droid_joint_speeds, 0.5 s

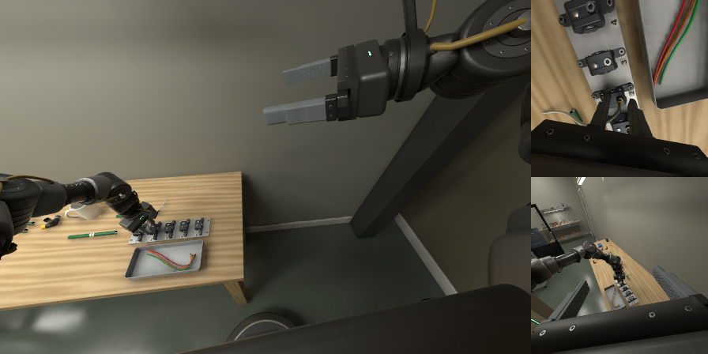R joints 105 49 -46 144 -57 0 -43, 388 -82 1526, 41 86 -29, 91 -41 7, 110. L joints 83 34 -133 64 -44 13 -174, 570 425 917, 0 0 -100, -85 52 0, 30. Torso joints 934. Base. Head -9 47. Camera 129 -13 1630, 68 -11 -73, -16 -99 0

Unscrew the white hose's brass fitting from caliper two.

[0.00, 0.00, 0.00, 0.00, 0.00, 0.00, 0.00, 0.00, 0.00, 0.00, 0.00, 0.00, 0.00, 0.00, 0.00, 0.98, 0.000, 0.000, 0.000, 0.000, 0.00, 0.00]
